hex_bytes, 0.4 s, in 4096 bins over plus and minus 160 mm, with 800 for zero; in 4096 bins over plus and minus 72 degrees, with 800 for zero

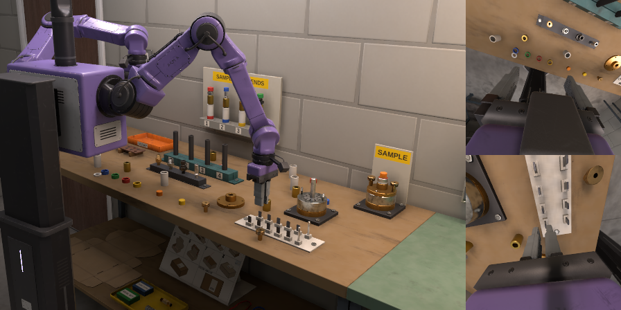R 100 577 1390, 0 100 0, -65 0 -76, 14. L -333 338 1757, 0 100 0, 85 0 -53, 94. Base. Camera 646, 1 30 95, 100 -2 0

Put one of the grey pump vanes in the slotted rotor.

7F380880F800800800DAD800800800800800800000800800800
